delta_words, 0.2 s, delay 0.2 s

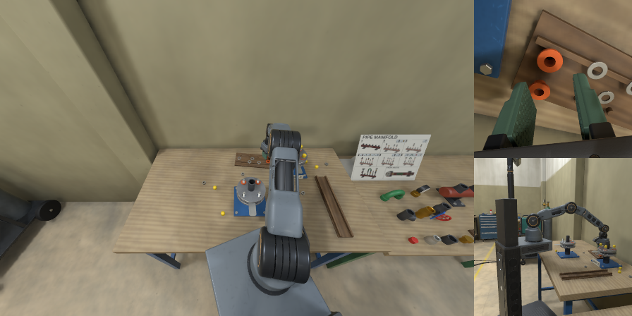R 192 715 677, -1 100 -1, -86 -1 -50, 39. Base. Head -21 48. Camera 1610, 0 74 67, 100 0 0

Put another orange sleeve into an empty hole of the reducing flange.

R down 5 away 2 tipaway 0 B500500500
